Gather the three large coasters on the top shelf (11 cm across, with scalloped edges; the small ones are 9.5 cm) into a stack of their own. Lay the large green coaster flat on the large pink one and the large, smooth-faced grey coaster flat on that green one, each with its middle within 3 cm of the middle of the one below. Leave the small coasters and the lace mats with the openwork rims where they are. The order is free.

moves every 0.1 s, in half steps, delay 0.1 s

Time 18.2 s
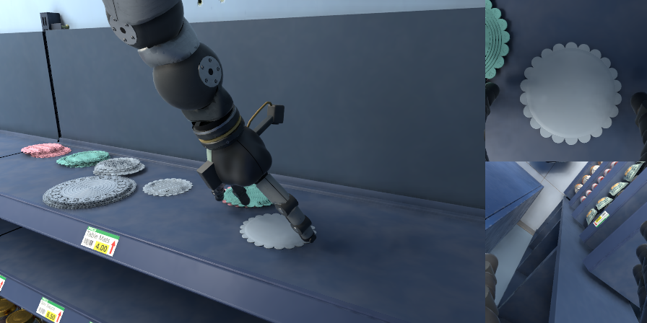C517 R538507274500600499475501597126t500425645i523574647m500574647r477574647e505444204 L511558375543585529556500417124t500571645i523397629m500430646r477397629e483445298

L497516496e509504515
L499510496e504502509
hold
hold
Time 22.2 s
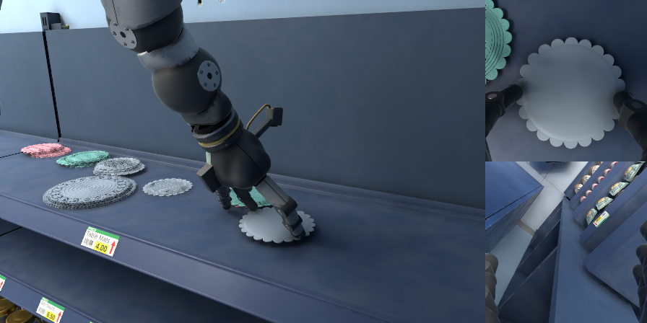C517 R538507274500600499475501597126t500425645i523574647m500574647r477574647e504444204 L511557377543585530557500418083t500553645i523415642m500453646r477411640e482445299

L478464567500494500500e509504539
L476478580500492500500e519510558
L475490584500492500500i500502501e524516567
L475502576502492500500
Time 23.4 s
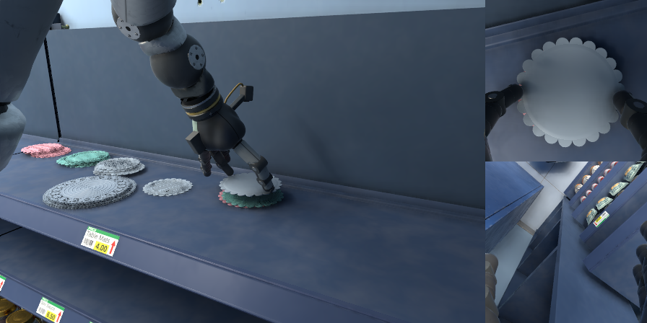C517 R538507274500600499475501597126t500425645i523574647m500574647r477574647e505444203 L502554407540585535565501424084t500554645i523420645m500452647r477412641e486449321

L500526490
L502524491
L501514494m500535494
L499504496t500481499i500495497m500526497r500497497
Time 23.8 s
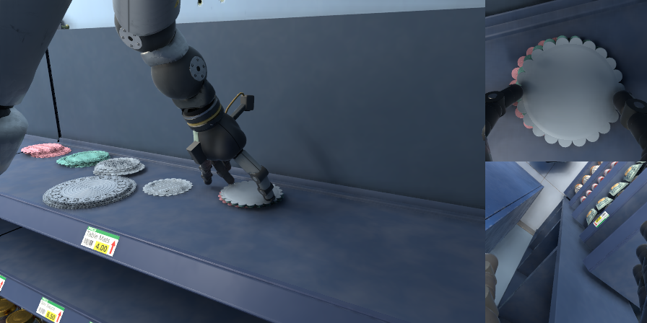C517 R538507274500600499475501597126t500425645i523574647m500574647r477574647e505444204 L503558406540585535565501424084t500554645i523420645m500452647r477412641e488451322

Lt500493500i500484490m500508500r500490493
L497500496t500501500i500483489m500496500
Lt500502500i500485490m500494500r500490492
L498500498500500500500t500503500i500489491m500493500
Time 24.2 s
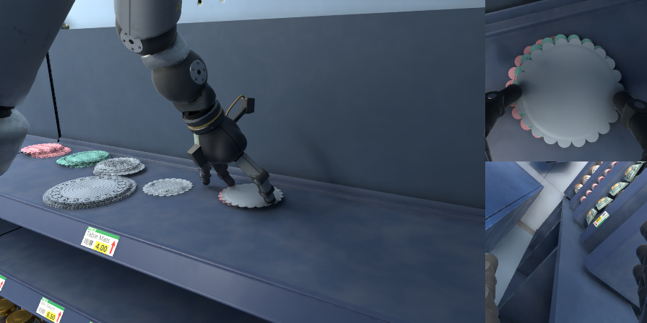C517 R538507274500600499475501597126t500425645i523574647m500574647r477574647e505444204 L503559405540585534565500424085t500554645i523408638m500451647r477404635e488451323

Lt500504500
L497494496t500507499i500497497m500494499r500494495
L499492496t500510499m500494500e495496497
L499488496i500498498
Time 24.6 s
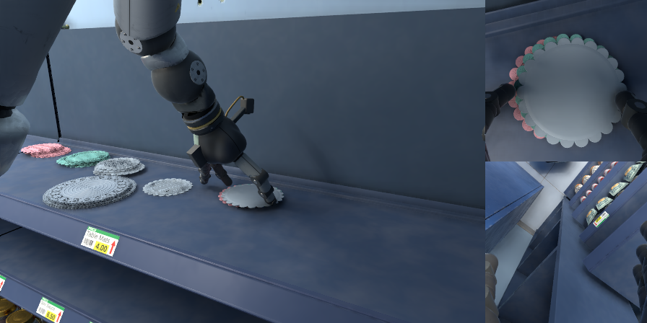C517 R538507274500600499475501597126t500425645i523574647m500574647r477574647e505444204 L503559405540585534565500424095t500557645i523401632m500444647r477403634e488451323

L499488496t500503500
L498490498
Lt500498500
Li500497498
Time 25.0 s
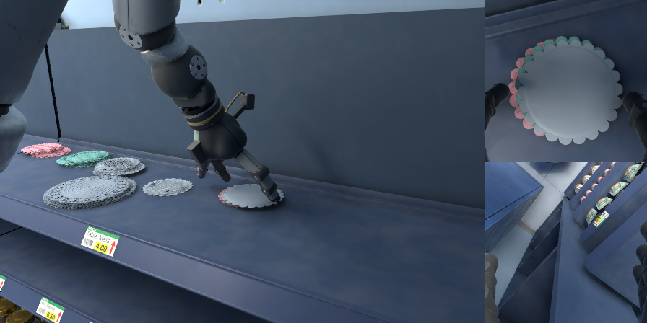C517 R538507274500600499475501597126t500425645i523574647m500574647r477574647e505444204 L503557405540585534565500424107t500564645i523402633m500439647r477397629e487450322

hold
L499496496t500502500i500496496m500498500
L497482494t500506500i500497497m500495500
L495464493t500509500m500492500
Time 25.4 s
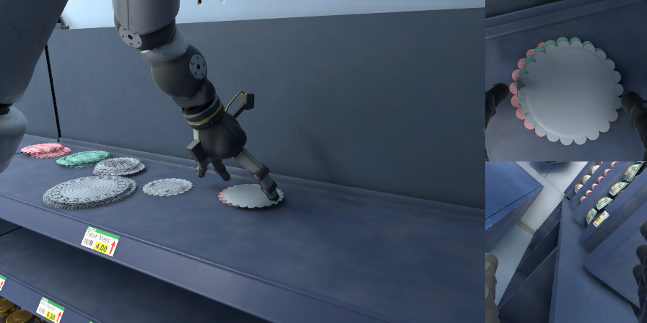C517 R538507274500600499475501597126t500425645i523574647m500574647r477574647e505444204 L503557405540585534565500424106t500562645i523400632m500439647r477397629e487450322

L490448492t500508501m500490500
L487436486t500508501i500499499m500492500
L480424481t500506500e494490454
L475418476e497492450
